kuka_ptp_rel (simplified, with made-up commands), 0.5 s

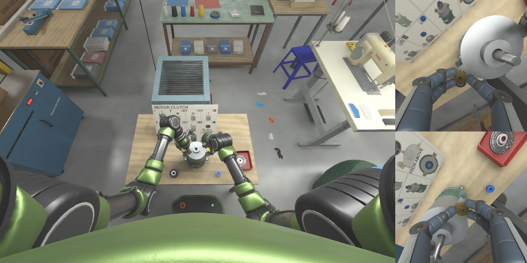R joints -21 -10 99 16 -53 154, 431 -62 941, 0 0 -100, -75 -66 0, 16, tips 0 -17 145, 12 15 147, -12 16 147. L joints -13 4 86 36 -108 66, 427 80 942, 0 0 -100, -68 -74 0, 16, tips 0 17 145, 12 -16 147, -12 -16 147. Torso joints 839. Base. Head 0 63. Camera 95 0 1824, 45 0 -89, 0 -100 0

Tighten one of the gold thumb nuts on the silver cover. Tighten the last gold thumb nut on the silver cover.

R: PTP_REL {A1 6.01, A2 8.16, A3 -7.89, A4 20.34, A5 -34.04, A6 -56.48}
R: GRIP(32.1)
R: SET_thumb({thumb_x 0.0, thumb_y -9.5, thumb_z 0.6})
R: SET_index({index_x 0.0, index_y 7.9, index_z 0.4})
R: SET_middle({middle_x 0.0, middle_y 6.4, middle_z 0.3})
L: PTP_REL {A1 -0.52, A2 -10.11, A3 11.07, A4 -0.98, A5 34.83, A6 45.11}
L: GRIP(30.7)
L: SET_thumb({thumb_x 0.0, thumb_y 8.2, thumb_z 0.4})
L: SET_index({index_x 0.0, index_y -7.6, index_z 0.4})
L: SET_middle({middle_x 0.0, middle_y -7.1, middle_z 0.5})
